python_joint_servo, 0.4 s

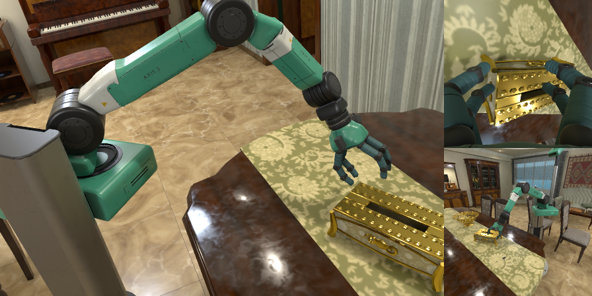R joints 52 62 81 -55 28 95, 390 -576 129, -10 -49 -86, -14 -85 50, 76, tips 18 -46 147, 18 46 147, -18 46 147, -18 -46 147. Torso joints 901. Camera -454 -649 766, 73 42 -54, 42 -90 -14
arm.servo_j([0.907, 1.076, 1.405, -0.953, 0.486, 1.654])
arm.gripper.move(0.076)
arm.move_thumb(0.018, -0.046, 0.147)
arm.move_index(0.018, 0.046, 0.147)
arm.move_middle(-0.018, 0.046, 0.147)
arm.move_ring(-0.018, -0.046, 0.147)
torso.move(0.901)

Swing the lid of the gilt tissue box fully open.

arm.servo_j([0.921, 1.130, 1.363, -0.977, 0.470, 1.668])
